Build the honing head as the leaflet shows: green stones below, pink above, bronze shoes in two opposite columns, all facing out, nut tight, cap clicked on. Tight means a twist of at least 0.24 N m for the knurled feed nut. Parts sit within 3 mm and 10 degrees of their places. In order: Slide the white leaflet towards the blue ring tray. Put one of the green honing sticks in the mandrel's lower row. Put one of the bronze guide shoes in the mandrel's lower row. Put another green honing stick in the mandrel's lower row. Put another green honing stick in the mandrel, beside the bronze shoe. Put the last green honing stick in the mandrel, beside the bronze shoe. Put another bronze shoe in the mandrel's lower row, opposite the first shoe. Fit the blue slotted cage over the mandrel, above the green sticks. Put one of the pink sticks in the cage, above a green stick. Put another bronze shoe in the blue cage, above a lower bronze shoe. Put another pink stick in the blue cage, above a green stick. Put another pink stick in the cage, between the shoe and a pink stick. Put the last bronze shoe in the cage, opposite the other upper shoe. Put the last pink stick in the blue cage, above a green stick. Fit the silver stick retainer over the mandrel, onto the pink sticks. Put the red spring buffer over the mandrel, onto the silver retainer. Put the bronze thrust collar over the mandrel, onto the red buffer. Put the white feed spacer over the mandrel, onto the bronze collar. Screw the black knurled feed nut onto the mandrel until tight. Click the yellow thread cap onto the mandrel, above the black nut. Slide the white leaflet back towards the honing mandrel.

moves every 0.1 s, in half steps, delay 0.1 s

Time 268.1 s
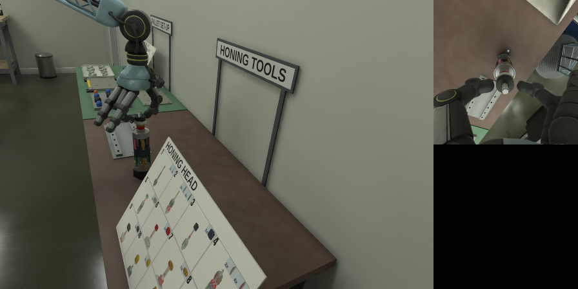C529 R443590447498600498439497421043t500466657i530624657m500532660r470624657e338481427

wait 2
R506490500499498502500t500504500m500497500
R516480498499494502500t500502500m500497499
R535470495501490503500t500506499i500496503m500491497r500496504
R546464493501484503500t500502500i500500499m500498500r500501500
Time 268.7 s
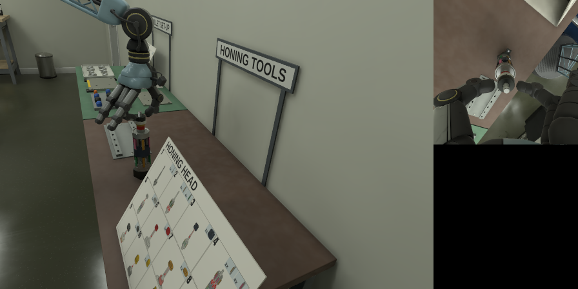C529 R445588447497600497441496419039t500468657i530624657m500530660r470624657e339481427

R559462492501480503500t500503499i500499501m500495499r500498502
R565464490501480503500t500499501i500503498m500502502r500501499
R569466485503478503500t500500501e560506496
R574466483503476503500r500503497
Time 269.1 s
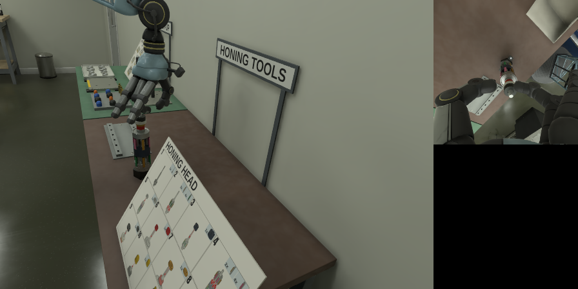C529 R456580445496600497453496412032t500471657i530624658m500525659r470622659e350480425

R579466480503474503500
R585468476501472503500
R592470471501470503500
R597476464502470505500
